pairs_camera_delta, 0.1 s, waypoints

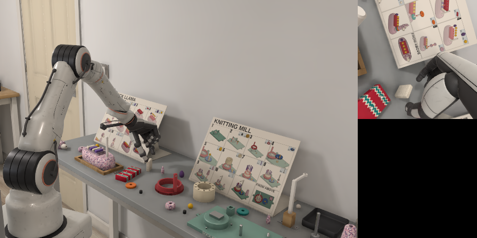R -137 162 1723, 37 92 14, 28 -26 93, 43, tips 21 22 176, 21 111 178, 9 62 105, -14 57 94, -30 55 84. Base. Camera 1552, 3 -96 -29

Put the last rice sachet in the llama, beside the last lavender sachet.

position x=-1 y=+5 z=+2 rotation rx=+0.1 ry=+0.0 rz=+0.0 grip=-8 thumb thumb_x=+0 thumb_y=+7 thumb_z=+0 index index_x=+0 index_y=-5 index_z=+0 middle middle_x=+0 middle_y=+0 middle_z=-1 ring ring_x=+0 ring_y=+0 ring_z=+0 little little_x=+0 little_y=+0 little_z=+0 | base forward=+0 left=+0 turn_left=+0.0
